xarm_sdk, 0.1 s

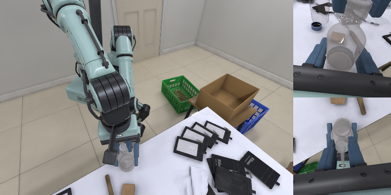R 187 -486 133, 0 0 -100, -91 -41 0, 26. L 190 -495 43, 23 -93 -29, -97 -24 0, 57. Camera 302 -672 535, -16 71 -68, 97 23 0
right.set_servo_cartesian([187.1, -485.9, 133.3, -179.8, 0.1, -66.0])
right.set_gripper_position(239)
left.set_servo_cartesian([190.2, -494.8, 43.3, -179.1, -73.1, -76.9])
left.set_gripper_position(518)

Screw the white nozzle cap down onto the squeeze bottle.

right.set_servo_cartesian([187.1, -485.9, 127.3, -179.8, 0.1, -70.0])
right.set_gripper_position(0)
left.set_servo_cartesian([190.2, -494.8, 42.4, -179.4, -73.0, -76.6])
left.set_gripper_position(428)
